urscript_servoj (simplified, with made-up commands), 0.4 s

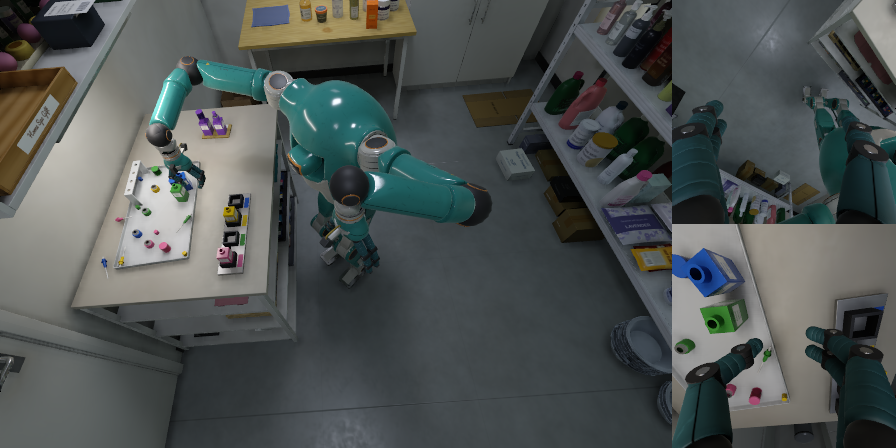R joints 93 80 -76 104 99 -84 -91, 470 -302 974, 1 1 -100, -71 70 0, 47, tips 0 -32 145, 12 32 147, -12 32 147. L joints 108 108 -59 113 -58 114 -51, 308 388 1193, 0 0 -100, 0 -100 0, 126, tips 0 75 145, 12 -74 147, -12 -74 147. Torso joints 465. Base. Camera 551 645 1874, -32 -41 -85, -73 68 -5
right: servoj([1.6281, 1.3906, -1.3314, 1.8152, 1.7291, -1.4648, -1.5808])
right: rq_move(159)
right: set_thumb([0.000, -0.032, 0.145])
right: set_index([0.012, 0.032, 0.147])
right: set_middle([-0.012, 0.032, 0.147])
left: servoj([1.8912, 1.8799, -1.0227, 1.9741, -1.0037, 1.9919, -0.8851])
left: rq_move(0)
left: set_thumb([0.000, 0.075, 0.145])
left: set_index([0.012, -0.074, 0.147])
left: set_middle([-0.012, -0.074, 0.147])
set_torso([0.465])
set_base([0.000, 0.000, 0.0000])

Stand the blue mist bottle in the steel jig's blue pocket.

right: servoj([1.5394, 1.5162, -1.3372, 1.6490, 1.7520, -1.4386, -2.3139])
right: set_index([0.012, 0.031, 0.147])
left: servoj([1.8874, 1.8782, -1.0260, 1.9740, -1.0064, 1.9891, -0.8867])
